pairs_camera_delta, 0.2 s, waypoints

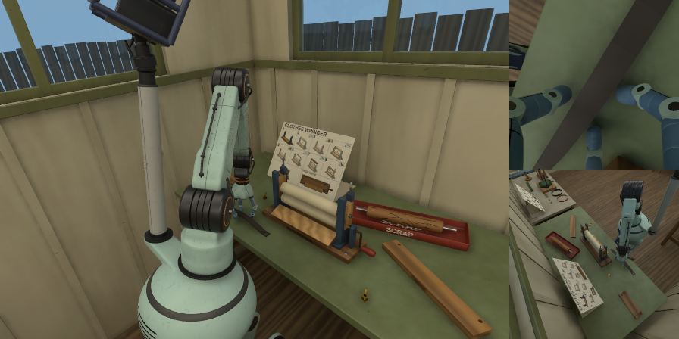R -52 191 1231, -1 93 37, 73 -25 63, 52, tips 0 -34 146, 29 17 146, -29 17 146. Base. Camera 740, -8 -89 -45

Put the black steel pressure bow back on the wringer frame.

position x=+0 y=+1 z=+0 grip=+1 thumb thumb_x=+0 thumb_y=+0 thumb_z=+0 index index_x=+0 index_y=+0 index_z=+0 middle middle_x=-1 middle_y=+0 middle_z=+1 | base forward=+0 left=+0 turn_left=+0.0
